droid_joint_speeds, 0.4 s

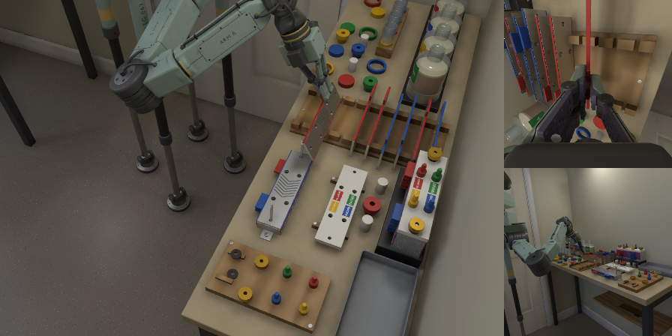R joints 69 73 -66 140 77 -96 127, 634 24 118, 44 22 -87, -78 -39 -49, 4. Torso joints 592. Base. Camera 1169 -644 889, -48 40 -78, 65 76 -1

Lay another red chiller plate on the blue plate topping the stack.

[0.73, -0.55, -0.11, 0.12, -0.32, 0.55, -0.75, 1.00, -0.002, 0.000, 0.000, 0.000]
